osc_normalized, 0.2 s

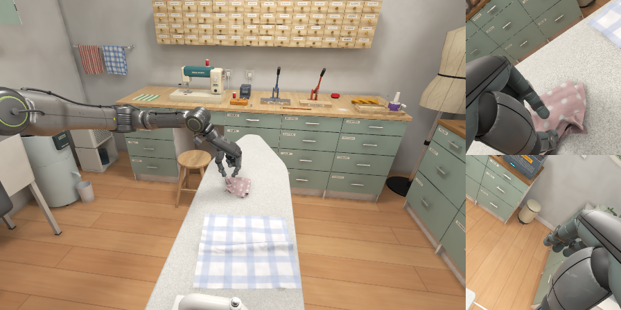R 708 44 1567, 0 0 -100, 100 0 0, 114, tips 18 -13 147, 25 124 148, 5 125 149, -15 125 145, -33 123 122. L 568 617 946, 0 0 -100, -100 -7 0, 8, tips 18 -37 148, 18 -74 149, 8 -52 88, -12 -48 79, -26 -46 71. Camera 686 -169 1469, -11 87 -48, 99 14 1

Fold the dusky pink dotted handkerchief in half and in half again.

[0.000, 0.000, 0.000, 0.000, 0.000, 0.000, -1.00, 0.000, 0.000, 0.000, 0.000, 0.000, 0.000, 0.000, 0.000, 0.000, 0.000, 0.000, 0.000, 0.000, 0.000, 0.000, -0.003, 0.001, -0.001, 0.000, 0.000, 0.000, 0.87, 0.000, 0.000, 0.000, 0.000, 0.000, 0.000, 0.000, 0.000, 0.000, 0.000, 0.000, 0.000, 0.000, 0.000, 0.000]
